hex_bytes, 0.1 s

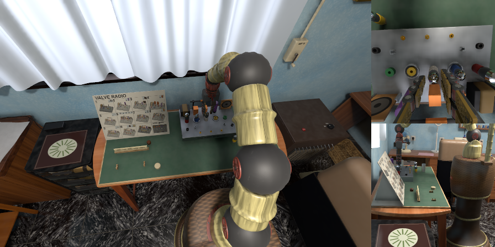R 142 810 662, 0 100 0, -99 0 -12, 35. Base. Camera 959, 0 82 57, 100 0 0

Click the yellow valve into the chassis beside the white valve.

83C7C77948027F67FFA47800800800
